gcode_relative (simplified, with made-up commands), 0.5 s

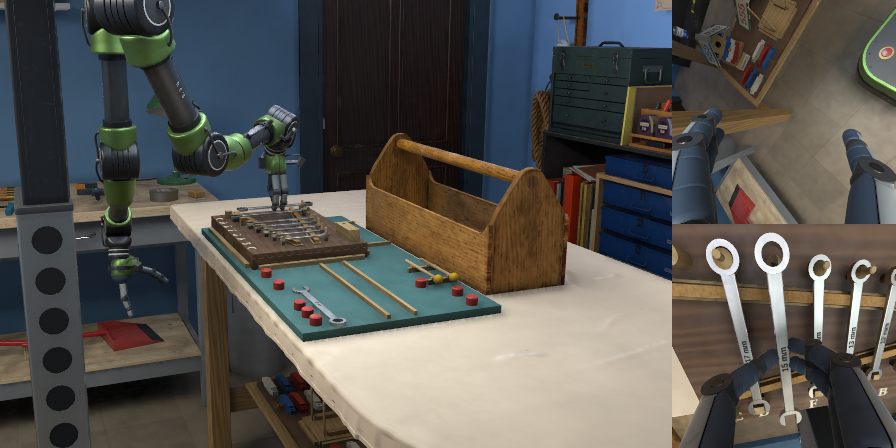R 491 171 1059, 0 -11 -99, 0 -99 11, 8, tips 0 -13 144, 12 12 146, -12 12 146. L 161 451 744, 54 2 -84, -74 -47 -49, 126, tips 0 75 145, 12 -74 147, -12 -74 147. Base. Camera -150 -1919 1528, 35 91 -23, 93 -36 0

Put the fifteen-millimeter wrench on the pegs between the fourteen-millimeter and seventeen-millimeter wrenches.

T1 G91 G1 X0.2 Y-1.2 Z-0.3 A0.0 B0.0 C0.0 S0.0
